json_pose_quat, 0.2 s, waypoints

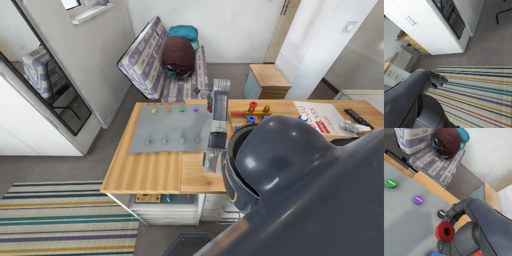R 473 -592 1001, 0 0 -100, 70 -72 0, 33, tips 15 22 124, 24 69 125, 6 71 125, -10 42 56, -22 42 51. L 422 329 1065, 0 0 -100, -100 0 0, 96, tips 15 12 123, 21 -106 124, 4 -106 125, -13 -107 122, -28 -104 102. Base. Head -45 48. Camera 89 -56 1549, 47 -47 -74, -71 -71 0
{"right": {"position": [0.473, -0.592, 1.001], "rotation": [0.002, 0.927, 0.375, 0.001], "gripper": 0.033, "thumb": [0.015, 0.022, 0.124], "index": [0.024, 0.069, 0.125], "middle": [0.006, 0.071, 0.125], "ring": [-0.010, 0.042, 0.056], "little": [-0.022, 0.042, 0.051]}, "left": {"position": [0.422, 0.329, 1.065], "rotation": [0.001, 0.707, -0.707, 0.000], "gripper": 0.096, "thumb": [0.015, 0.012, 0.123], "index": [0.021, -0.106, 0.124], "middle": [0.004, -0.106, 0.125], "ring": [-0.013, -0.107, 0.122], "little": [-0.028, -0.104, 0.102]}, "base": [0.000, 0.000, 0.000], "head": [-0.784, 0.837]}

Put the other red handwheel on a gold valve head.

{"right": {"position": [0.438, -0.628, 1.021], "rotation": [0.002, 0.937, 0.350, 0.001], "gripper": 0.018, "thumb": [0.016, 0.039, 0.120], "index": [0.023, 0.061, 0.123], "middle": [0.006, 0.062, 0.122], "ring": [-0.011, 0.043, 0.055]}, "base": [0.000, 0.000, 0.001], "head": [-0.771, 0.833]}
